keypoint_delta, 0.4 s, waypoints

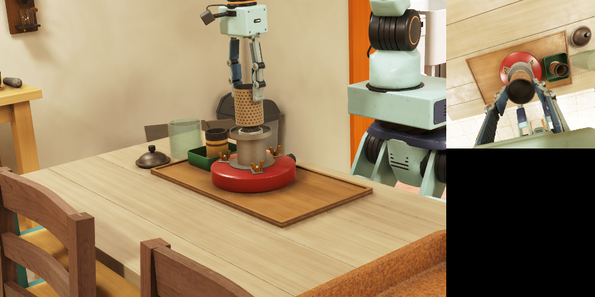R 32 329 1529, 1 100 0, -60 1 80, 61. Base. Camera 547, -2 29 96, 100 7 0

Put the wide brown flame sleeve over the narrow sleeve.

R500510500495500507505500493 B500500500
